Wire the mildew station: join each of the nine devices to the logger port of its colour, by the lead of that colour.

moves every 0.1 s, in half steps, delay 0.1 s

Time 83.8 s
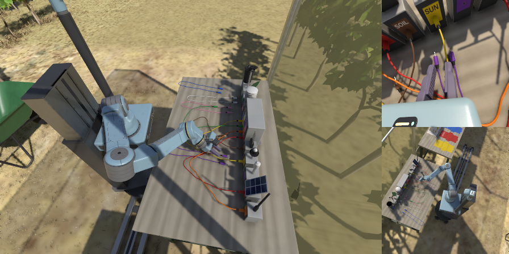C551 R523689357570565471461500408019e431631319

R494522489
hold
hold
hold
R513500495500494498481
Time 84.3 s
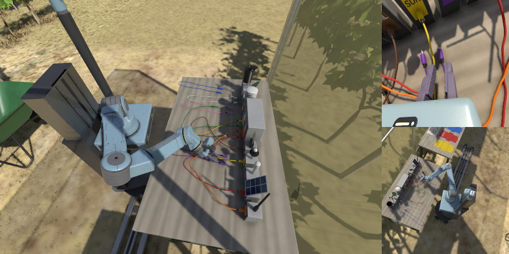C551 R520694354569565468459499409019e428634317

R529500490500490498500
R536506487500488500500e502518498
R536512487500488500500e504518499
R525520491500492500500e506518501
R512522500500498500519e508522500
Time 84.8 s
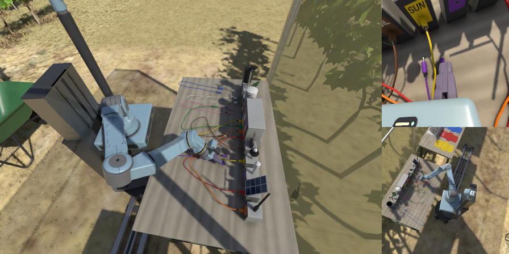C551 R527695351572564474467500406000e429637317

R503516504
hold
hold
hold
hold
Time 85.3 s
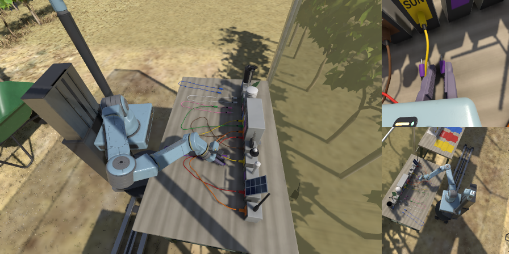C551 R529699351572564475467500405019e430640317

hold
hold
R502512500500498500500
R502520500
R500516500
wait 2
